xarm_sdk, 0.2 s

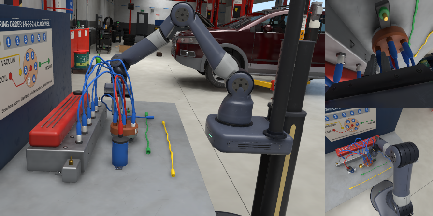R 568 35 929, 0 56 -83, -100 0 0, 14. Base. Camera 456 1227 1293, -6 -96 -27, -100 5 6
arm.set_servo_cartesian([567.8, 34.7, 929.5, -179.7, 34.1, -89.7])
arm.set_gripper_position(107)
base.move(0.0, 0.0, 0.0)

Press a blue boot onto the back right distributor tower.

arm.set_servo_cartesian([567.2, 34.4, 921.3, -180.0, 33.5, -89.8])
arm.set_gripper_position(2)
base.move(0.1, 0.0, 0.0)
